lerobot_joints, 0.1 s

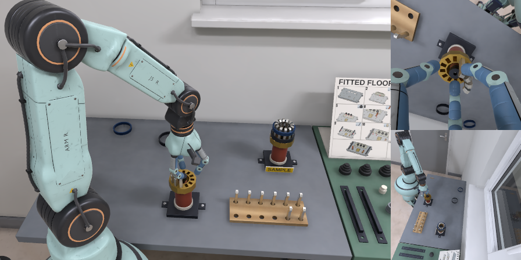R joints 44 -1 135 6 41 -135, 232 -216 1055, 3 -1 -100, 6 100 -1, 33, tips 0 -35 147, 18 8 148, -17 8 149. Torso joints 314. Base. Camera -472 -295 1755, 78 5 -62, 6 -100 -1
{"j1.pos": 44.0, "j2.pos": -0.8, "j3.pos": 134.7, "j4.pos": 6.3, "j5.pos": 41.0, "j6.pos": -135.3, "grip.pos": 23, "thumb_x.pos": 0.0, "thumb_y.pos": -35.4, "thumb_z.pos": 146.8, "index_x.pos": 17.5, "index_y.pos": 7.7, "index_z.pos": 148.4, "middle_x.pos": -17.2, "middle_y.pos": 7.8, "middle_z.pos": 148.8, "t1.pos": 313.8, "forward.pos": 0.0, "left.pos": 0.0, "turn_left.pos": 0.0}

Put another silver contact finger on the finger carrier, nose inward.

{"j1.pos": 47.3, "j2.pos": 1.8, "j3.pos": 131.3, "j4.pos": 6.2, "j5.pos": 42.5, "j6.pos": -129.9, "grip.pos": 27, "thumb_x.pos": 0.0, "thumb_y.pos": -26.4, "thumb_z.pos": 146.8, "index_x.pos": 23.5, "index_y.pos": 12.7, "index_z.pos": 146.4, "middle_x.pos": -24.2, "middle_y.pos": 13.8, "middle_z.pos": 146.8, "t1.pos": 313.8, "forward.pos": -0.1, "left.pos": -0.1, "turn_left.pos": 0.0}
